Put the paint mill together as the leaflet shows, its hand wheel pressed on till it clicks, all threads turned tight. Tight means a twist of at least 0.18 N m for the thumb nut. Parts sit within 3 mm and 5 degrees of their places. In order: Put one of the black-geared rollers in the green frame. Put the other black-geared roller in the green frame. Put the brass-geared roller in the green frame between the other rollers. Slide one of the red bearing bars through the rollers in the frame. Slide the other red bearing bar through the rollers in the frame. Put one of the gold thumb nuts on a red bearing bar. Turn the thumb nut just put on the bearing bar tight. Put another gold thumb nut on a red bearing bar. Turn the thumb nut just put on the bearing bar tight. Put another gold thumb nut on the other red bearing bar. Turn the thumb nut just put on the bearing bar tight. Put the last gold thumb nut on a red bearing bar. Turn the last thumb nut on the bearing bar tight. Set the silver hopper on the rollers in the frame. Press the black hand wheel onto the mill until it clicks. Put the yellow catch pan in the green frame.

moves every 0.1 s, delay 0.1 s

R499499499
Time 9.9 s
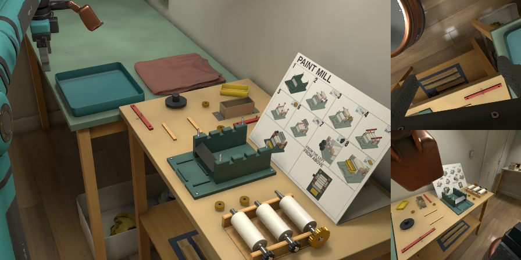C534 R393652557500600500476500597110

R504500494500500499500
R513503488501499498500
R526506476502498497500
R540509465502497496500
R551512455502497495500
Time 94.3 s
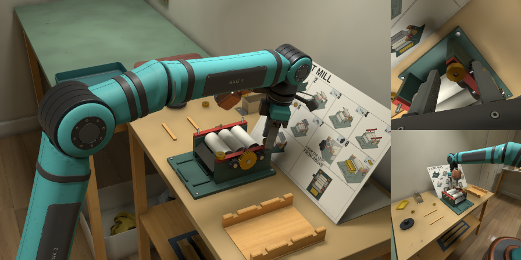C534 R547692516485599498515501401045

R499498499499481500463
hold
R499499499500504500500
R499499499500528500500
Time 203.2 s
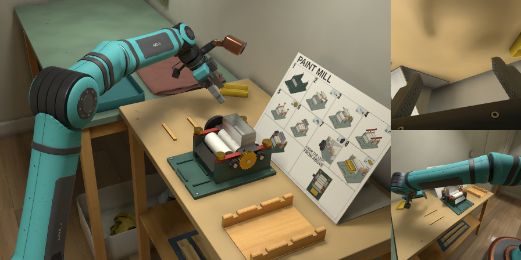C534 R521697595558581501492505600096

R521497548498442510506
R519496547500443507500
R519497545501443505504
R517499543503443504500
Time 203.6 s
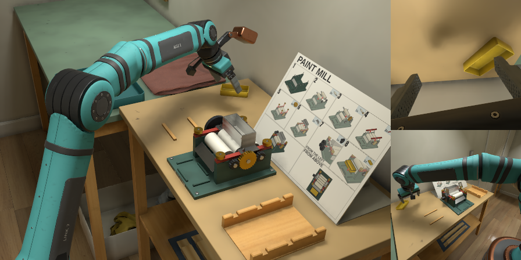C534 R527697611537588530431504572106

R516502540504445503504
R512507532505452502500
R508510523505462501500
R505508512504476500500
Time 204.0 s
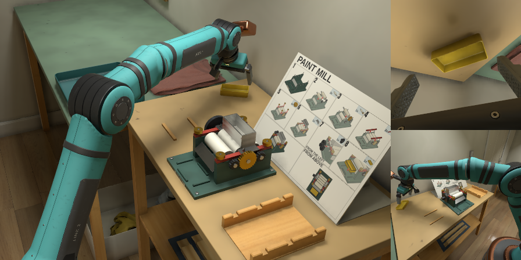C534 R531699622516588545405501533110

R502504505503487500500
hold
hold
hold
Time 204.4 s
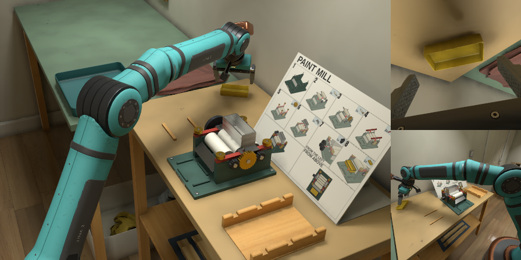C534 R532701624509587549401500517110

hold
R500508504
R501516508
R501525513
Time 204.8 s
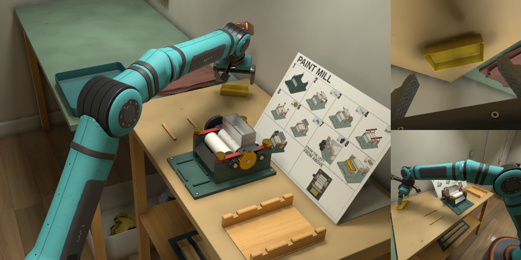C534 R532702624509587549401500517110

R502527514
R502524514
R502521512
R501515508
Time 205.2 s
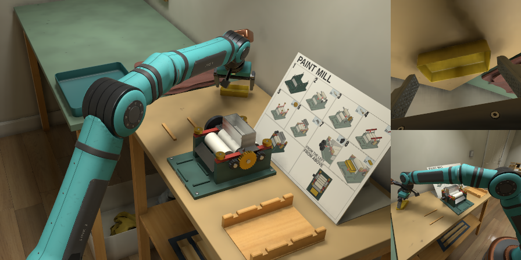C534 R533711629509587549401500517110

hold
R499501501
hold
hold
hold
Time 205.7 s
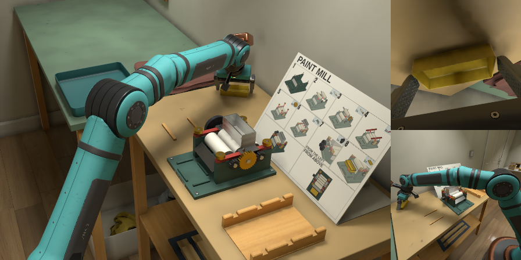C534 R533713631509587549401500517110

R499498499500500500496
hold
hold
R500498499500500500496
hold
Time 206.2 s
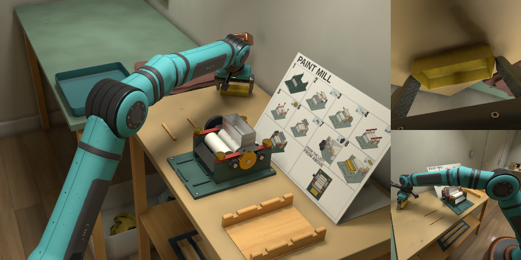C534 R533713631509587549401500517102

R500498499500500500496
hold
R499498499500500500496
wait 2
R499496499
R499486498
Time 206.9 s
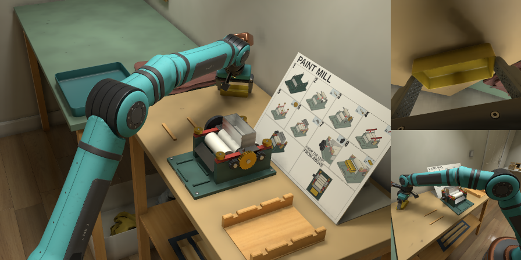C534 R533713631509587549401500517099

R498473497501501500500
R497455494
R495440490500502500500
R493427485500503500500
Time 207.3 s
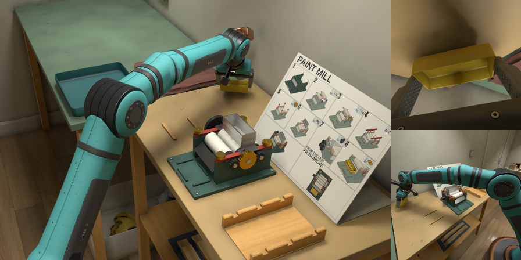C534 R533703630509586549402500518099

R490421478499505500500
R487421469499506500500
R483425459499508500500
R479438446499510501500
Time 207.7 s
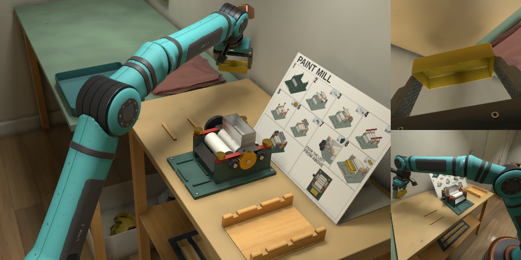C534 R530681622511587548403500524099

R476453434499513501500
R473472425499514501500
R471486419499515500500
R471496416498516500500
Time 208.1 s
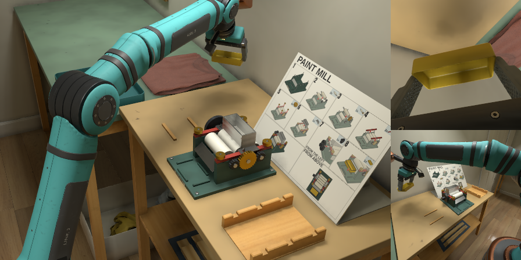C534 R522669602517587546407499537099

R471500415498516500500
R472502414498517500500
R472502414499517500500
R472502414499517500500
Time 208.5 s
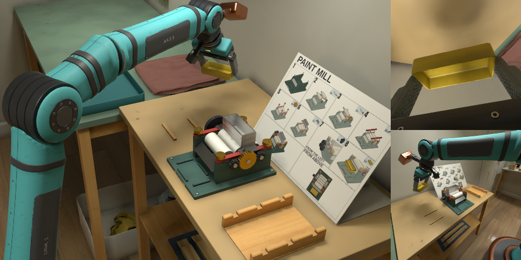C534 R514670577524588541415499552099

R472502414499518500500
R472503414499518500500
R473503414499519500500
R474502413500519500500
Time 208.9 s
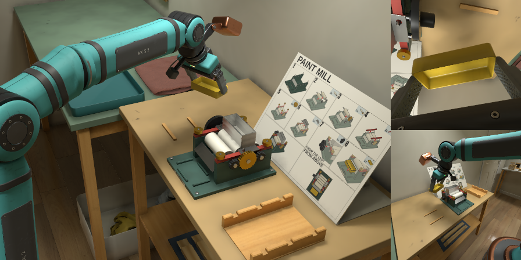C534 R507671554531588536424499565099

R475503413500519499500
R476506413500520499500
R478513416500520499500
R482530427500519499500
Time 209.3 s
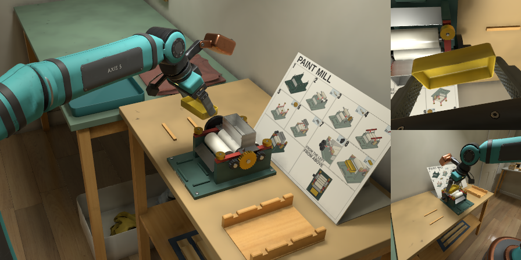C534 R499673525539588529441499581099

R487548440500516499500
R493563460500513499500
R497569477500509499500
R500562490500506499500
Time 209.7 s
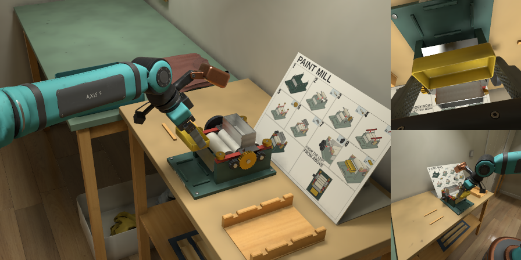C534 R496687511543587524453499588099

R501550497
R500531500
hold
hold
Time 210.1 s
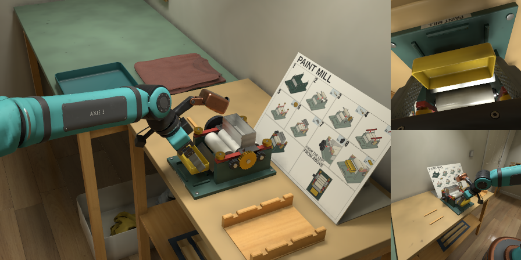C534 R497702510545587522457500590099

hold
R500499499
R500499499
hold
hold
R499499500
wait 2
R500508500
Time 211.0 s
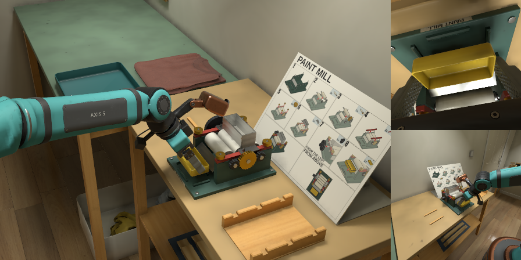C534 R497703510545587522456500590099

R500516500
R500522500
R500521500
R499515500
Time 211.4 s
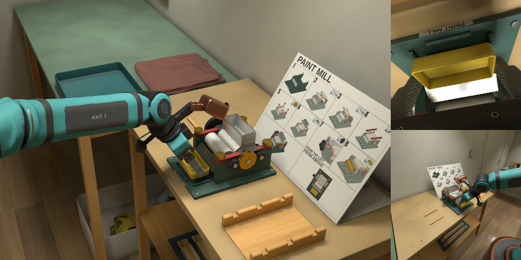C534 R497707510545587522456500590099

hold
hold
hold
R499500499500500500511
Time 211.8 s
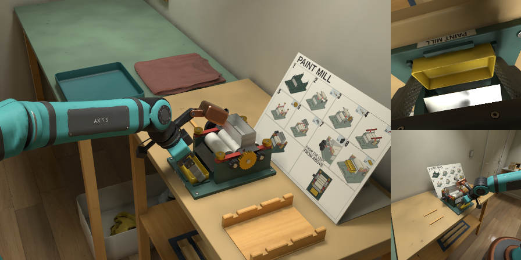C534 R497710510545587522456500590099

hold
hold
hold
R499497499
R499489499
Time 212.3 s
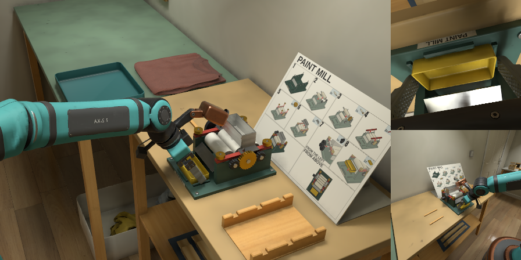C534 R497710510545587522457500590110

R497479498
R493464496
R487451493
R481439491
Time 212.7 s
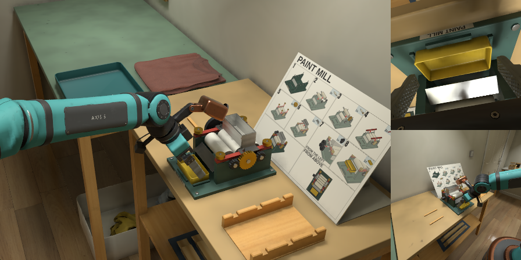C534 R496704510545587522456500590110

R477431489
R475428488
R476429488
R479439490
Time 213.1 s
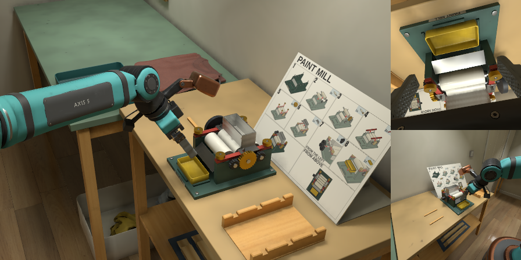C534 R490685507545587522456500590110

R483452492
R489469494
hold
hold
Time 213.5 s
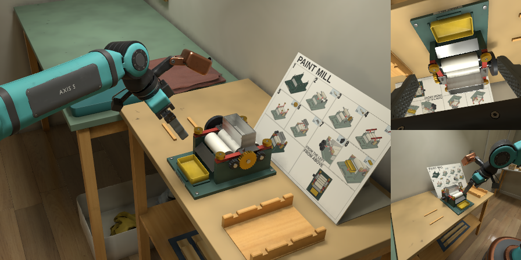C534 R485671504545587522456500590110

hold
hold
hold
hold
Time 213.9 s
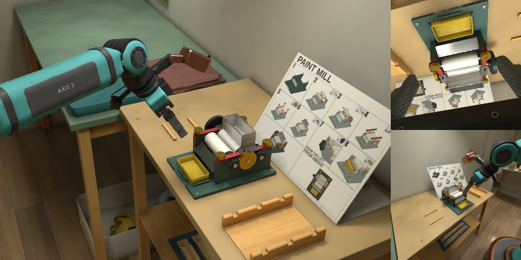C534 R485670504545587522457500590110

hold
hold
hold
hold
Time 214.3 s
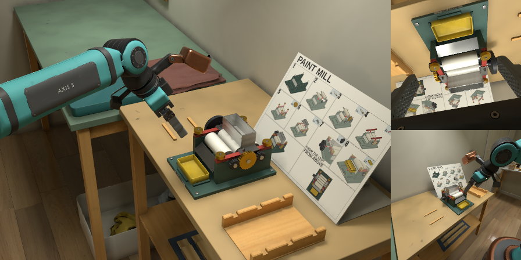C534 R485670504545587522457500590110

hold
hold
hold
hold
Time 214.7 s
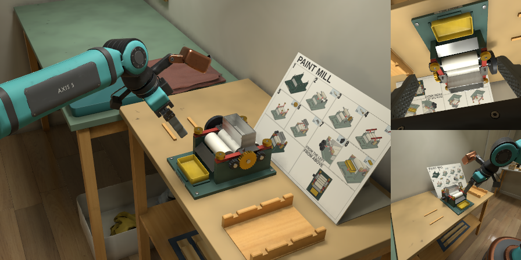C534 R485670504545587522457500590110

done
